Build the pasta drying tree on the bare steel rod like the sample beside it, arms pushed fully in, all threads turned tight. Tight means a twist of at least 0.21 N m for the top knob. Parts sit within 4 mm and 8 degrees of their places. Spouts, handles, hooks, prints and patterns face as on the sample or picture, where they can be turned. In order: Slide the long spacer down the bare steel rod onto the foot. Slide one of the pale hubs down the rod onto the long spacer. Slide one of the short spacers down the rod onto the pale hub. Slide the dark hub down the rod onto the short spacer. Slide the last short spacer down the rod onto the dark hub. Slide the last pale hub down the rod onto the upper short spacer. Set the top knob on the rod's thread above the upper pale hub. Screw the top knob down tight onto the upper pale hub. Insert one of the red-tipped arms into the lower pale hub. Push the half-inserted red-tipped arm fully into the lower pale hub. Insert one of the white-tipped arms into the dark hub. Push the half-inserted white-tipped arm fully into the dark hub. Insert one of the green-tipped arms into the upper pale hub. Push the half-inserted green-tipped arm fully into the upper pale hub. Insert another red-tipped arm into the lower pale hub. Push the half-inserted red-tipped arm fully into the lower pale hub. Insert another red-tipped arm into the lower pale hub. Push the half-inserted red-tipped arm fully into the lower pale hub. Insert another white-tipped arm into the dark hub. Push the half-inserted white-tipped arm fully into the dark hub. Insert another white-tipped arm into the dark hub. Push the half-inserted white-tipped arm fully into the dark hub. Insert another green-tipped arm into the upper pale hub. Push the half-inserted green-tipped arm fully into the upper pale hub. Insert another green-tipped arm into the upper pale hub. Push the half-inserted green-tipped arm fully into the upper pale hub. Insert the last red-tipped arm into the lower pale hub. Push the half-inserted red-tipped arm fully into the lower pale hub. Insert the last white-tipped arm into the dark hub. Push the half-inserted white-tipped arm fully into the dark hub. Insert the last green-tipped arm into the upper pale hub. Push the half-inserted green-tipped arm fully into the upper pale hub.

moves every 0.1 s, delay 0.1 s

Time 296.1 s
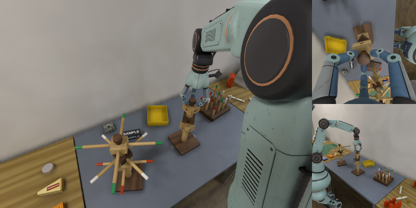C542 R540599370500600500477500403032t500476647i522512647m479512647e539509287 E471542

R500500500500508500500t500499500i496498500m504498500
R500500500500526500500t500505498i494497498m506497498
R500501500500545500500t500514494i483491491m516490491
R500501500500554500500t500523489i474486483m525484483
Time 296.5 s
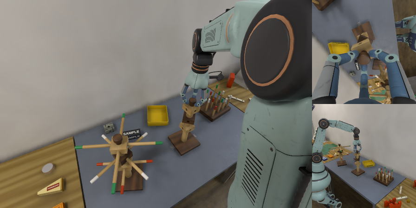C542 R540599370500600500451500413028t500477647i520510647m481511647e539509287 E471542

R500500500500555500500t500524487i472485481m527483481
R500500500500555500500t500523488i473485482
R500500500500556500500
R500499499500556500500
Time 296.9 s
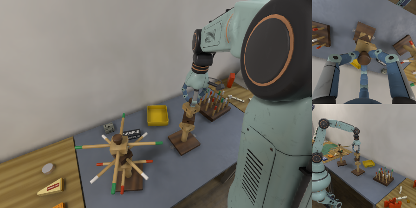C542 R540599370500600500403500477025t500479646i518510646m482511646e539509287 E471542

R500499499500555500500
R500500500500555500500
R500499500500555500500
R500499499500556500500
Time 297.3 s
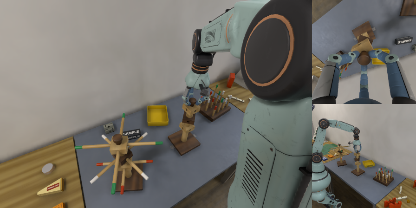C542 R540599370501600500417501556025t500479646i518510646m482511646e539509287 E471542

R499499499500555500500
R499499500500556500500
R500499500500556500500
R500499500501555500500
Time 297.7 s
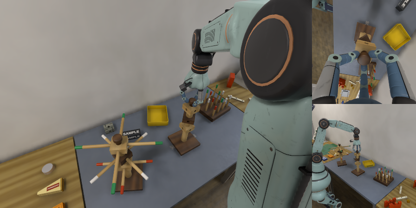C542 R540599370501600500486500599025t500479646i518510646m482511646e539509287 E471542

R499499500501555500500
R499499500500555500500
R500499500500555500500
R500499500501556500500
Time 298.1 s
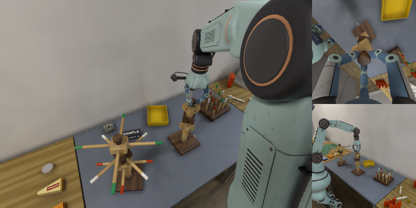C542 R540599370501600500563500578025t500479646i518510646m482511646e538509287 E471542

R500499500501556500500
R500499500500555500500
R500499500500555500500
R500499500500556500500
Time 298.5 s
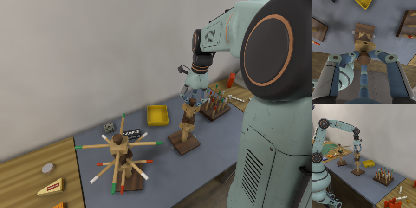C542 R540599370501600500600499506025t500479646i518510646m482511646e539509287 E471542

R500499500501555500500
R500499500501555500500
R500499500500555500500
R500499500500555500500m526482481
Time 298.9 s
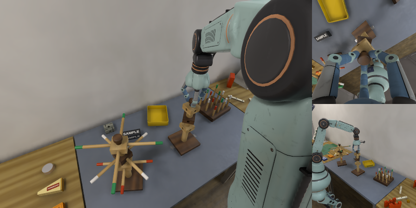C542 R540599370500600500572500431025t500479646i519510646m482511646e539509287 E471542

R500499500500552500500
R500499500500533500500
R500499500500512500500
hold
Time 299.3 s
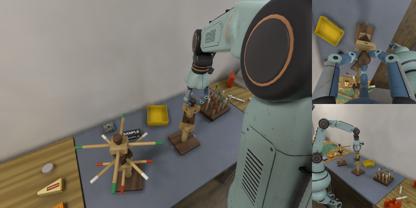C542 R540599370500600500520500402025t500479646i519510646m482510646e539509287 E471542

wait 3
R500498500
hold
hold
R500498500500499500500t500511495i485492493m514490492
R500499500500498500500t500499500i499500500m501500500
R500499500500497500500t500498500i502501500m498501500
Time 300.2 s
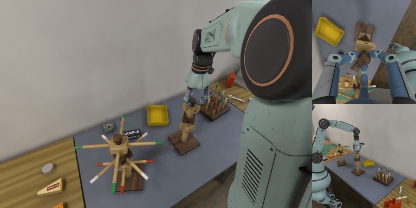C542 R540599370500600500521500402026t500479646i519511646m482511646e539509287 E471542

R500499500500493500500t500497500i503501500m497502500
R500500500500475500500
R500500500500456500500
R500500500500447500500t500499500i501501500
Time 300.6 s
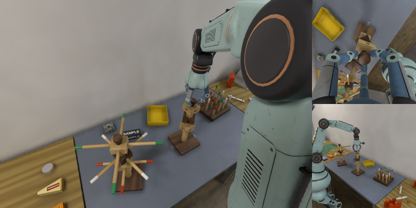C542 R540599370500600500546500411033t500475646i522512646m479512646e539509287 E471542

R500500500500446500500t500499500m499501500
R500501499500446500500t500499500i501501500
R500501499500445500500t500499500
R500500500500445500500m499500500
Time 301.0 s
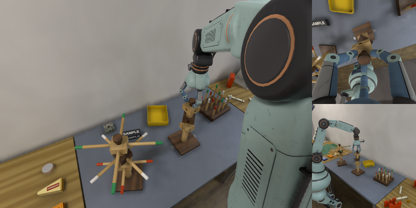C542 R540599370500600500596500473035t500474646i523513646m478513646e539509287 E471542

R500499501500446500500
R500500500500446500500
R500500500500446500500
R500500500500445500500
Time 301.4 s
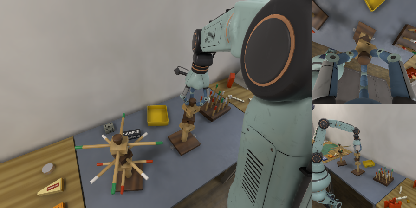C542 R540599370500600500586500551036t500474646i523513646m477513646e539509287 E471542

R500500500500445500500
R500500500500445500500
R500500500500446499500
R500500500500446499500
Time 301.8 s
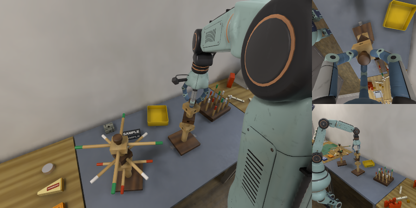C542 R540599370500600500522500598036t500474646i523513646m477513646e539509287 E471542

R500500500499445500500
R500500500499446500500
R500500500500449500500
R500500500500468500500
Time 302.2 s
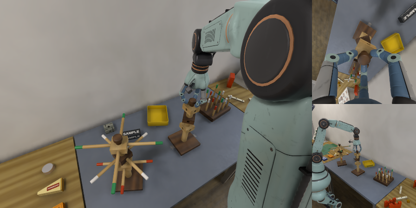C542 R540599370501600500444501583036t500474646i523513646m477513646e539509287 E471542

hold
hold
R500500500500500500500
hold
hold
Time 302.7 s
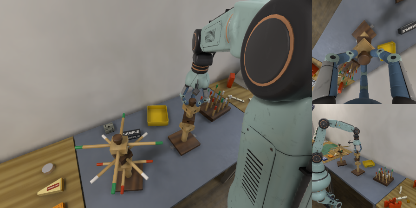C542 R540599370501600500429501571036t500474646i523513646m477513646e539509287 E471542

hold
hold
hold
R500501500
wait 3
R500500501500501500500t500504500i496498500m504498500
R501499501500503500500
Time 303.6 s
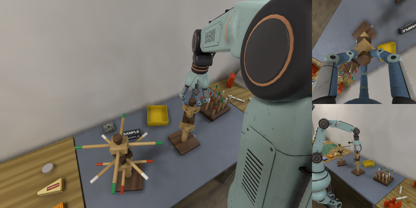C542 R540599370501600500429501571036t500474646i523513646m477513646e539509287 E471542

R501499500500504500500t500504500i496498500m504498500
R500500500500508500500t500499500i499500500m504498500
R500500500500525500500m504498500
R500500500500544500500t500508497i489494495m510494495
